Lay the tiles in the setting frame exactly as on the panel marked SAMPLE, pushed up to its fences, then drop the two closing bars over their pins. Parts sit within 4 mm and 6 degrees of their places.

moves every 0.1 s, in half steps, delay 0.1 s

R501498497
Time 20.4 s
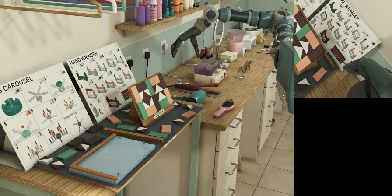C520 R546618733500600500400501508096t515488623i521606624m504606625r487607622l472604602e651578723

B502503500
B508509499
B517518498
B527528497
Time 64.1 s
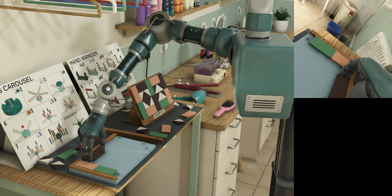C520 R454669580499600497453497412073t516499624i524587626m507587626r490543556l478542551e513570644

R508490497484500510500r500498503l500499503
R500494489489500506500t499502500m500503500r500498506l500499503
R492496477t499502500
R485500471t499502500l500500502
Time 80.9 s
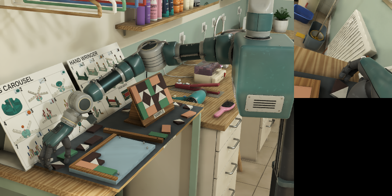C520 R424673568499600499423498436048t515515624i523578625m507578625r490541566l479539559e505592626

hold
Ri500495500m500495500
Ri500495500m500495500
Rt499505500i500495500m500495500
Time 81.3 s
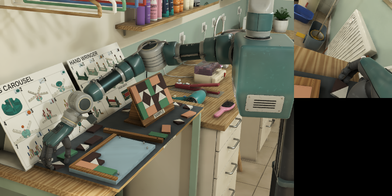C520 R424673568499600499423498436041t516516624i523573625m507573625r490541566l479539559e505592626

Rt499500500i500495500m500495500
Ri500495500m500495500
Ri500495500m500495500
Ri500495500m500495500
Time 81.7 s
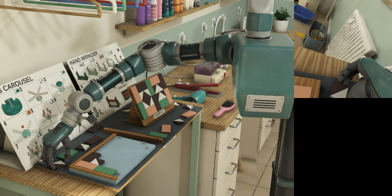C520 R424673568499600499423498436036t515516624i523567625m507567625r490541566l479539559e505592626

Ri500495500m500495500
Rt500505500i500499500m500499500
Rt500510499i500498499m499498498r500500499l500500499
Rt501515498i499496498m499496497r500500497l500500497
R504506499t501516498i499495498l501500497
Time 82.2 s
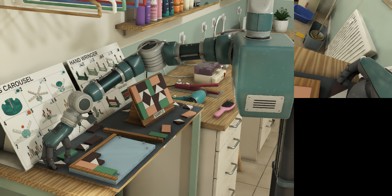C520 R424673568499600499423498436033t515516624i524563625m506564625r490541565l479539559e505592626

R504492499t501516498i499494498m500494498r500500497
R506472498500498500500r500500497l501501498
R520446503500494500500t500515498i499493498l500500498e506458528
R541432508500488500500t500514498r500500497l500500498
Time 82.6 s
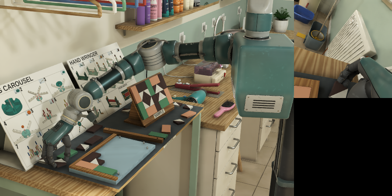C520 R424670568499600499424499435031t516517624i524564625m506564625r491541561l479540555e505591627

R573446518500480500500r499500497l500500498
R594472525500474500500
R607492529502470499500r500501497l500501498
R608498528502470499500e549496569
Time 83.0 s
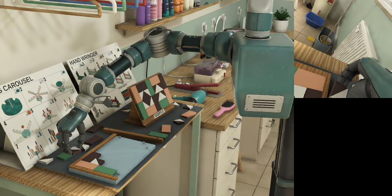C520 R439661572499600499434498425031t515517624i523564625m506564625r490540558l479540553e511582640

R606500527499470498500e551500564
R601500525499472498500r499501499l500501499e551504558
R582510519499476498500e541512542
R558516513500482500500
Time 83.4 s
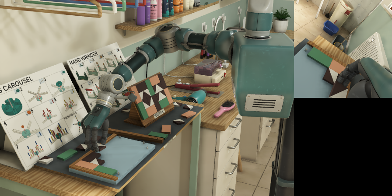C520 R459661578499600499450498413031t515517624i523564625m506564625r490542556l478541551e521581654

R530514506r500501499
hold
R504502499501500497500
hold
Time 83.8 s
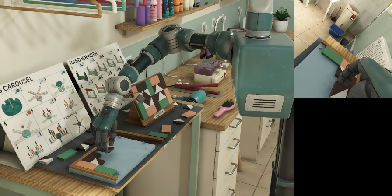C520 R465663580499600499455498411031t515517624i523564625m506564625r490542556l478542551e525583658

hold
R501498497
hold
hold
R499498498
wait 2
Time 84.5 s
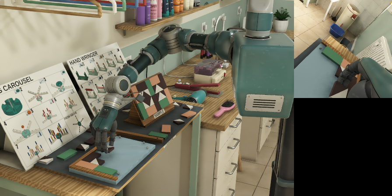C520 R464663580500600499455499411031t515517624i523564625m506564625r490543556l478542551e525583657

hold
R502514493500502500500
R501528491
R501530491500502500500
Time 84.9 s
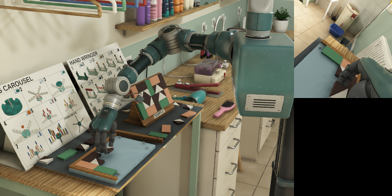C520 R464665580500600499455499411031t515517624i523564625m506564625r490543556l478542551e525583657

R502520493
R499512498
R496504501t501511499i499495499m500495499
R499498503t500504500i500498500m500498500
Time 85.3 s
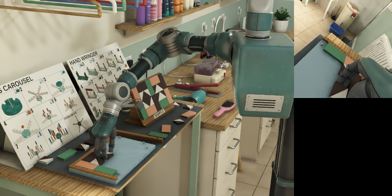C520 R464669579500600499454499411031t515517624i523564625m506564625r490543556l478542551e524586656

R504498501t500499500i500501500m500501500
R505498502t500499500i500501500
Rt500498499i500502499m500502499
R504500501t500498500i500503500m500503500
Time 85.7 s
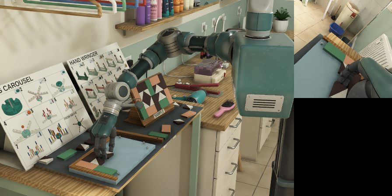C520 R464669580500600499454499411035t515515625i524565626m507565625r490543556l478542551e524586656

R504498501499500503500t500496500i500507500m500507500r500499501l500499501
R507496502489500506500t500498500i500509500m500509500r500497503l500499504
R509492501479500512500t500502500i500507500r500498506l500499503
R511492502471500515500t500504500r500499504l501499506
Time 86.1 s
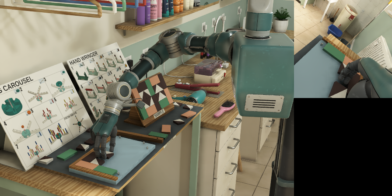C520 R464669580497600494454493411045t515513624i524573625m507573625r490540558l478540553e526587658

R511492500471500515500t500505500r500500503l501499504
R501496491482500509500r500501504l501499504
R490498478r500500504l500500502
R485498469r500501503e474498482
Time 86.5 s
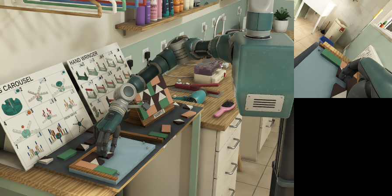C520 R465667580489597478455476414043t515517624i524575625m507575625r490540563l479539558e534595663

R487498471r500500502l500500501
R492498479
R495498487
hold
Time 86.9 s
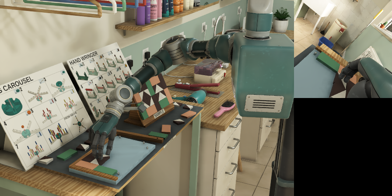C520 R462667575489597478456476414042t515518624i524575625m507575625r490540566l478539560e530594660

R500498494t500501500
hold
Rt499503500
R503498497
R505494502
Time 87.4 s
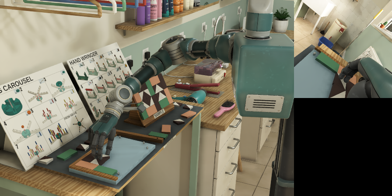C520 R462667574489597478455476414044t515516625i524575625m507575625r490540566l478539560e529594659

R507488508500502500500t500504500
R513472512506506498500
R520462514512512493500t500498500i500503500m500503500
R527468520517520489500t500491500i500509500m500508500
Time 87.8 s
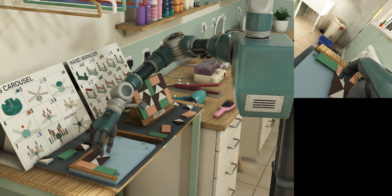C520 R463664577490598481453478414040t515520625i524575625m507575625r490540566l478539560e530591661

R531486527520526486500t500485500i500514500m500513500
R535496532520530484500t500482500i500517500m500517500
R536498534518532485500t500485500i500513500m500514500
R540500541511534490500
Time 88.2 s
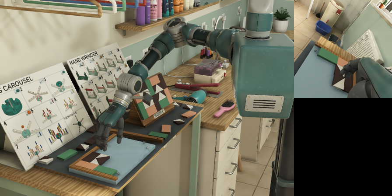C520 R469661583497600495437494423073t515504625i524591626m507591625r490540566l478539560e530577662

R544500544505538496500
R547500547502540499500
R547498547500540500500
R545498547500540500500
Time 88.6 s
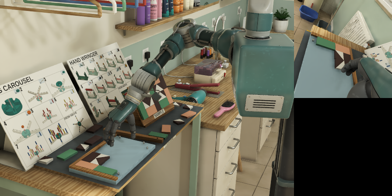C520 R478661593499600499418499442084t515497625i524596625m507596625r490540566l478539560e540580669

R545500547500540500500e567510531
R547500547500540500500e561508522
R547500547500540500500e561504520
R548500549500540500500
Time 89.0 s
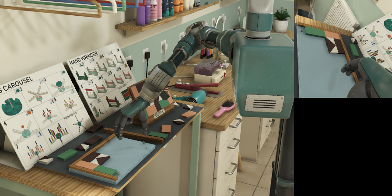C520 R487661604499600499405498468084t515497625i524596625m507596625r490540566l478539560e554583675

R546500549500540500500
R545500547502540499500
R545500547501538497500
R547500547499538498500
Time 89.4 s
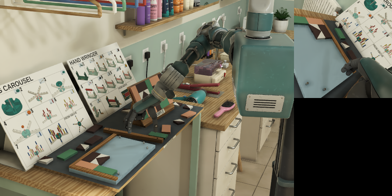C520 R497661614498600500400498496084t515497625i524596625m507596625r490540566l478539560e566583678

R548500549500540500500
R548500549502540499500
R545502547502538499500
R538510539500534500500
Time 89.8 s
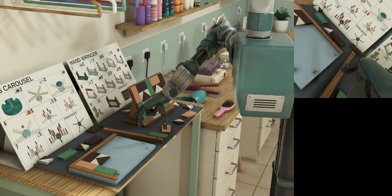C520 R506661625499600500403499524084t515497625i524596625m507596625r490540566l478539560e577582680

R531520531500526500500
R517516517500516500500
hold
R503500497
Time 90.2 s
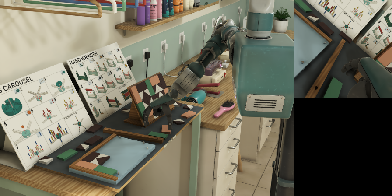C520 R511664631498600500408498539084t515497625i524596625m507596625r490540566l478539560e583582680

hold
R501502497
R501520497502500499500
R501540497502502499500
R501544497
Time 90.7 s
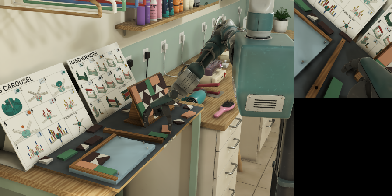C520 R511665630498600500408498539084t515497625i524596625m507596625r490540566l478539560e581582680

R499534498
R501522497
R503516497
hold
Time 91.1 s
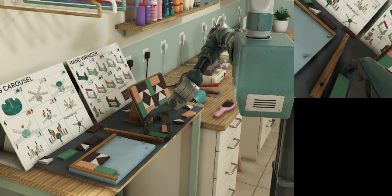C520 R511673630499600501408499540084t515497625i524596625m507596625r490540566l478539560e577585680

R502504499
R502504499
Rt501501500m500499501
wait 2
R502506499
hold
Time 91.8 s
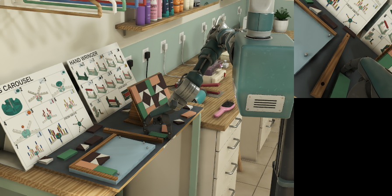C520 R511673630498600501408498540084t515497624i524596625m507596625r490540566l478539560e577585680

Rt501505500i500495500m500495500
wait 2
Rt500507501i500495500m500495500
Rt500508501i500495500
hold
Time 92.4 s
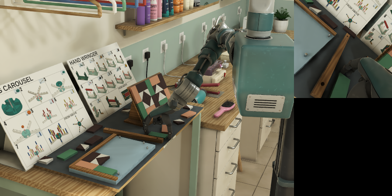C520 R511673630498600501408498540081t515496624i524590625m507596625r490540566l478539560e577585680

Ri500501500m500494501
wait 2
Rm500495500
Rt501503501
hold
Rm500495500
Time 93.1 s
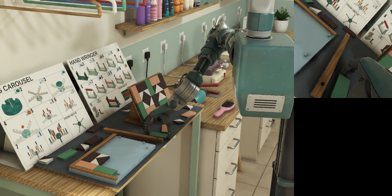C520 R511673630498600501408498540079t514498624i524589625m507594625r490540566l478539560e577585680

Rt501501500m500495500
hold
Rm500494500
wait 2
Rm500495501
Rm500495501
hold
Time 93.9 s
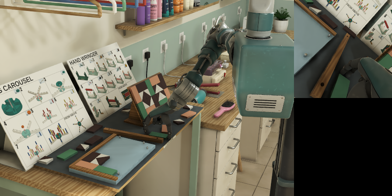C520 R511673631498600501408498540079t515496624i524589625m507591625r490540566l478539560e577585680

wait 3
Rt500504501m499500500
Rt500509501i500497500m499497500r500500499l501500499
Rt501514501i500495500m499494499r500500497l501500497
R504506499t501517501i500494500m500492499
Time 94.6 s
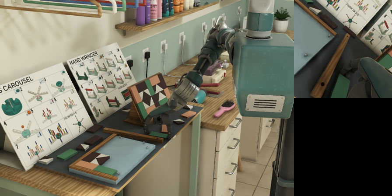C520 R511673630498600501408498540077t514498624i524588625m506592625r490540565l479539559e577585680

R502496499i500495500m500492500r500500497
R500480500t501517501i500494500m500495500r500500497l500500498
R491458493i499493500m500494500l501500498
R483436476t500512500i499492500m500492499r500500497l501501498
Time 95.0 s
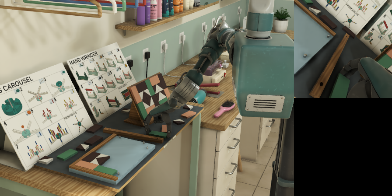C520 R511671631499600501408499540068t515503625i524586625m506587625r490540562l479539556e578585680

R465440455501500502500r500500497l500501498e454494496
R445462437500502500500m500493499l500500498e409506489
R430484425t501513500r500501497l500500498e378518474
R427496418500502500500t501514500i500491500m500497500l500501498e370522460
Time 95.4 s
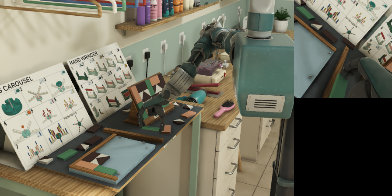C520 R502661621499600500409498541066t514504625i524586626m506583624r490540559l479540553e569584679

R427498418500502500500t501513499m500492499
R428498420500502500500t501511499i500490499m500496500r499501499l500501499
R428498420500504500500i499488499m500496500r499501499l500501499
R428498420t502510499i498486498m500497500
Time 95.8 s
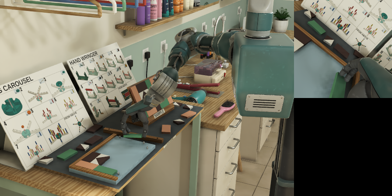C520 R487661605499600500409499542056t514510624i524584626m506577624r490541557l478541552e543589669

R430500419t502511500r500502499e413512432
R431500423501502502500e421506429
R441502432
R455510448t503514499i499488499
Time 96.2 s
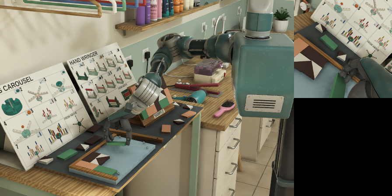C520 R472661589499600501410499544056t514508624i524583625m506575624r490543556l478542551e524591655

R474516469
hold
R501502496
hold
